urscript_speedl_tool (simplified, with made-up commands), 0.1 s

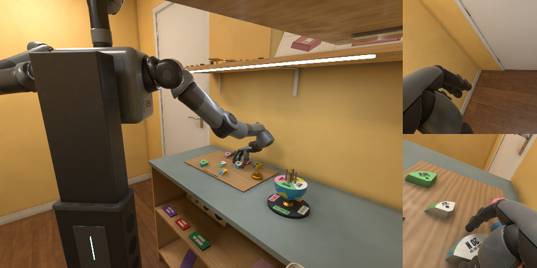R 220 467 1085, -28 96 -7, -47 -8 88, 84, tips 17 21 124, 28 90 125, 6 153 101, -17 96 121. L -756 32 1134, 1 100 0, -6 0 -100, 96, tips 17 13 122, 29 -106 123, 6 -107 125, -18 -107 121. Base. Camera 495, 0 25 97, 100 1 0

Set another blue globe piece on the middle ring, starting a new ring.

right: speedl(in_tool([0.000, 0.000, 0.000, 0.00, 0.00, 0.00]), a=5)
right: rq_move(54)
right: set_thumb([0.003, 0.097, 0.005])
right: set_index([-0.015, -0.073, -0.001])
right: set_middle([0.000, 0.000, 0.000])
right: set_ring([0.013, -0.068, 0.000])
left: speedl(in_tool([0.000, 0.000, 0.000, 0.00, 0.00, 0.00]), a=5)
left: rq_move(0)
left: set_thumb([0.000, 0.000, 0.000])
left: set_index([0.000, 0.000, 0.000])
left: set_middle([0.000, 0.000, 0.000])
left: set_ring([0.000, 0.000, 0.000])
set_base([0.000, 0.000, 0.00])
